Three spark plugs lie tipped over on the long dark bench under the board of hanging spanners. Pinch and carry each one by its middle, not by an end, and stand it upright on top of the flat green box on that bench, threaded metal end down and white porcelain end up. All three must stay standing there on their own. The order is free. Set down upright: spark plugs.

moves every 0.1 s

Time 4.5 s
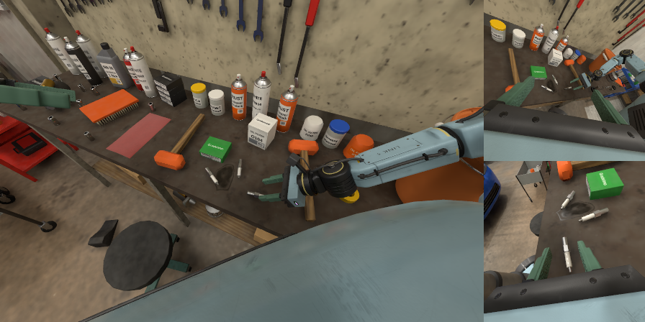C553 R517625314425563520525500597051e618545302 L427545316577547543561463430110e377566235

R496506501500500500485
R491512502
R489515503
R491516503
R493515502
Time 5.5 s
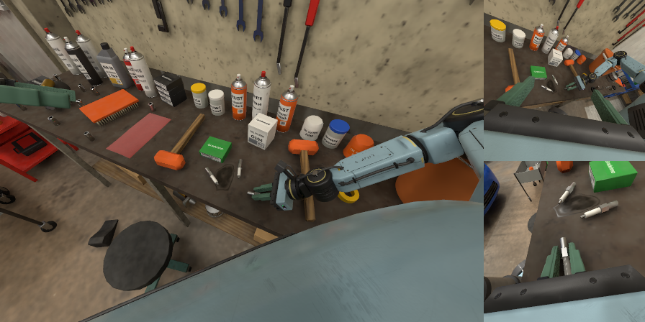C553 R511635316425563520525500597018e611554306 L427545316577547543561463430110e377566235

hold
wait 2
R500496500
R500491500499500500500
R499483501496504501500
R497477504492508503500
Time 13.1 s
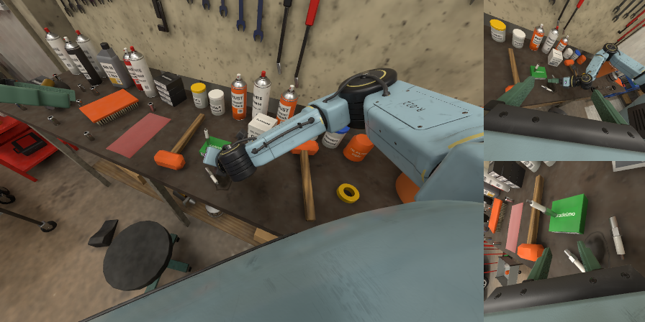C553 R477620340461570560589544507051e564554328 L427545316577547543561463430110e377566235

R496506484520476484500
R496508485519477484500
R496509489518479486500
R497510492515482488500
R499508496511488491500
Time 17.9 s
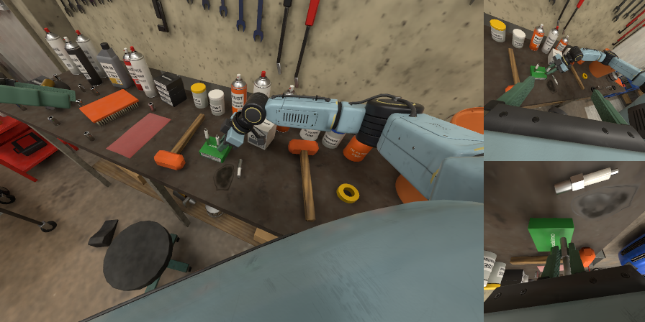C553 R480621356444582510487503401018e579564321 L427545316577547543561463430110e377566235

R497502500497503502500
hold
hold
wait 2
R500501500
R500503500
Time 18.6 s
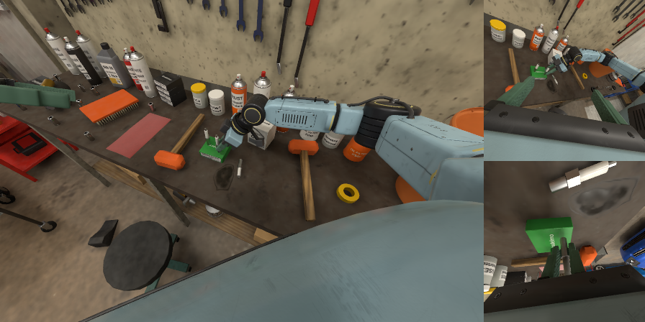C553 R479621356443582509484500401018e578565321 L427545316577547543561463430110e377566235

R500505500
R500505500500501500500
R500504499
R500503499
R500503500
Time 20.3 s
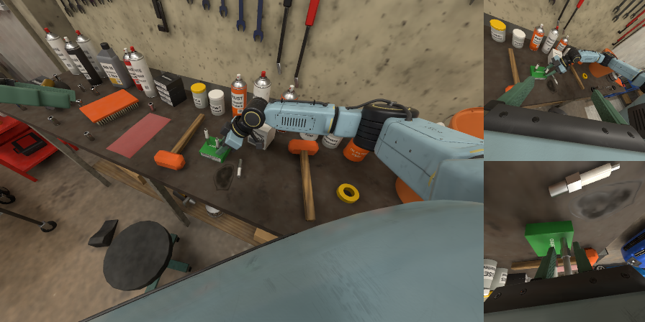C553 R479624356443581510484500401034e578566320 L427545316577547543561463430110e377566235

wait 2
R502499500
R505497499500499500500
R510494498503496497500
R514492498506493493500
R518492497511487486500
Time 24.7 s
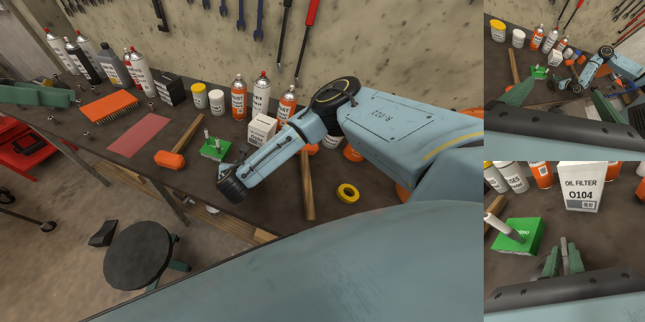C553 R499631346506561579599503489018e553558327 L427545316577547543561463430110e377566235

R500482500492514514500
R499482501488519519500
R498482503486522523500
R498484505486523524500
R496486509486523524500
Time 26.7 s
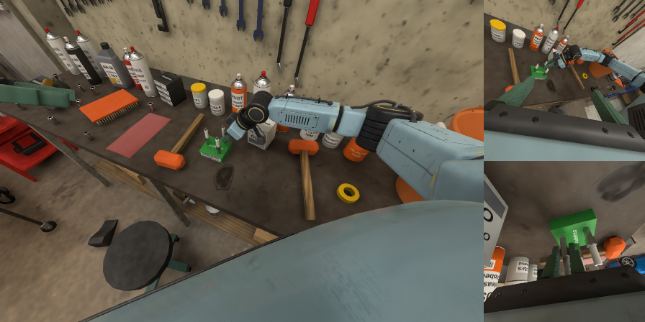C553 R484621367446580524459500409018e580567320 L427544316577547543561463430110e377566235

R499500500500500500500
R500500500
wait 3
R500501500
R500503500
R500505500
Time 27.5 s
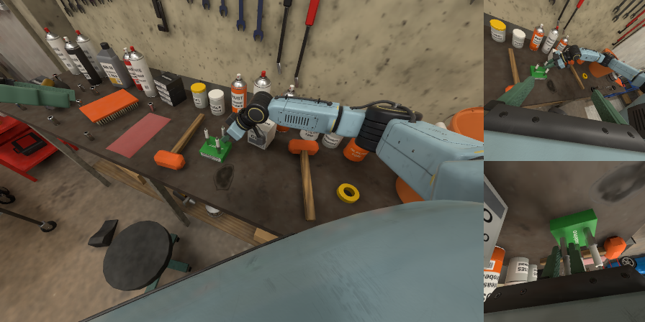C553 R484621368446580524459500409018e579567320 L427544316577547543561463430110e377566235

R500505500
R500505499
R500504499
R500503500
R500500500
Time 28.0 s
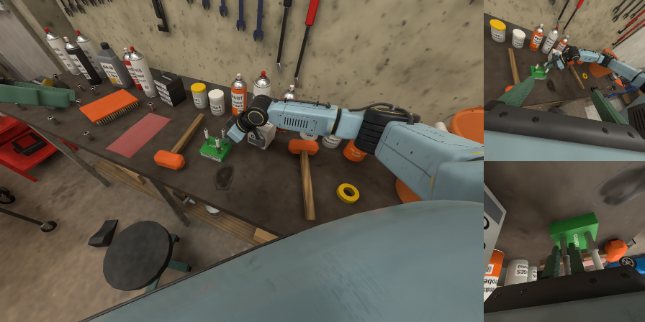C553 R484624367446580524459500409018e579568319 L427544316577547543561463430110e377566235

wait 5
R500500500500500500516
hold
hold
hold
hold
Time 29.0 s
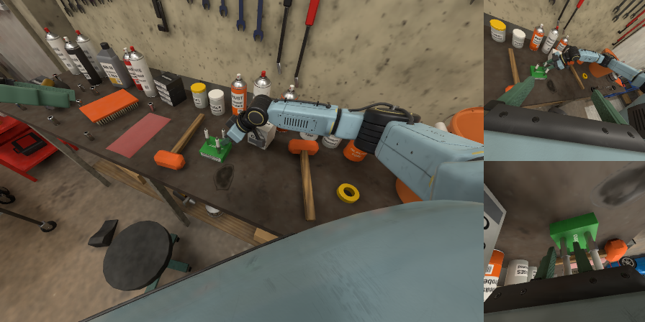C553 R484624367446580524459500409034e579568319 L427544316577547543561463430110e377566235

R505497498
R511492495
R519486490
R525480484
R526476479
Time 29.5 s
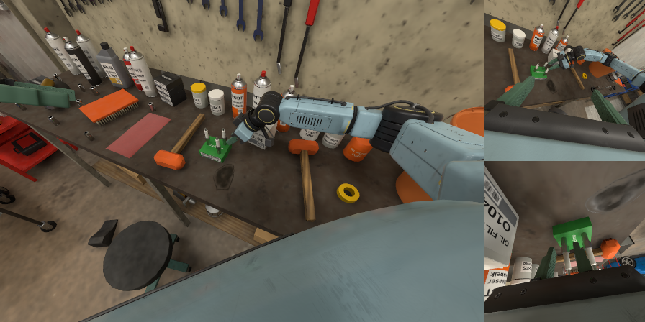C553 R492618363446580525459500409034e589565317 L427544316577547543561463430110e377566235

R524474477
R520476477
R515480479
R510486484
R506491491
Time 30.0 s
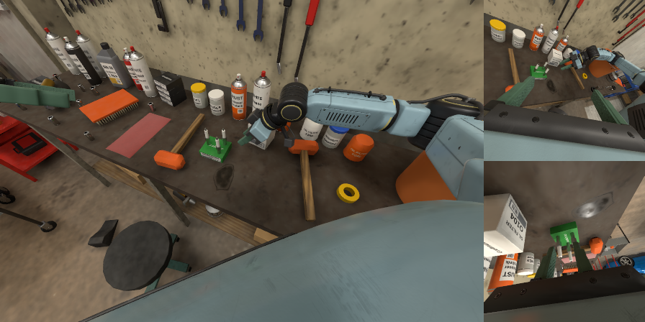C553 R502606352446580525459501409034e602558312 L427544316577547543561463430110e377566235

R502496496
R500499499
hold
hold
hold
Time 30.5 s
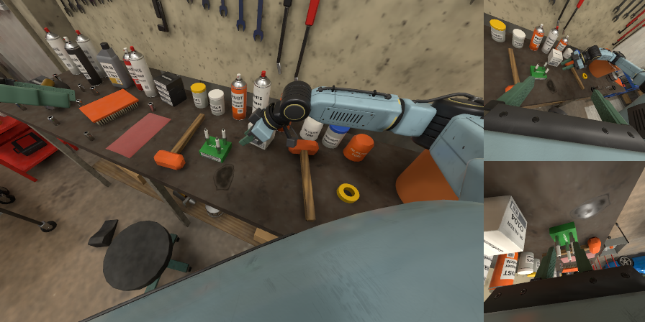C553 R502605351446580524459500409034e603558312 L427544316577547543561463430110e377566235

hold
hold
hold
hold
hold
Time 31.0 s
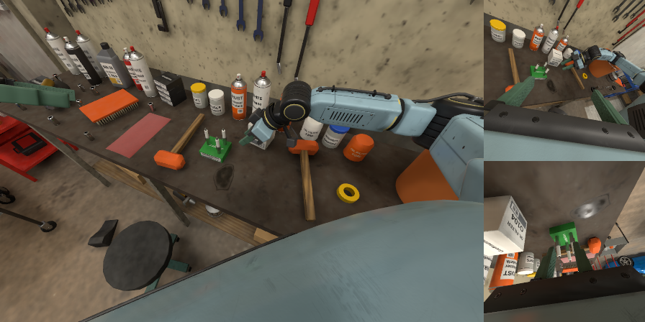C553 R502605351446580524459500409034e603558312 L427544316577547543561463430110e377566235

done
